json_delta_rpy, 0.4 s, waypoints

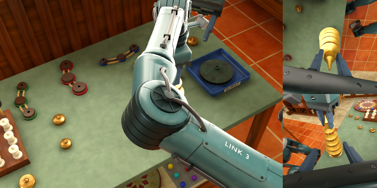R 450 -178 286, -6 86 -50, 100 7 0, 70. L 440 -32 260, 0 0 -100, -75 66 0, 35. Base. Camera 195 504 891, 35 -54 -77, -87 -49 -5

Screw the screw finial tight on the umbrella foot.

{"right": {"position": {"x": 0.0, "y": -0.5, "z": -0.2}, "rotation": {"roll": 0.5, "pitch": 0.1, "yaw": 0.1}}, "left": {"position": {"x": 0.0, "y": 0.0, "z": 2.1}, "rotation": {"roll": 0.0, "pitch": 0.0, "yaw": -0.3}, "grip": 0.00}, "base": {"forward": -0.1, "left": -0.3, "turn_left": 0.0}}
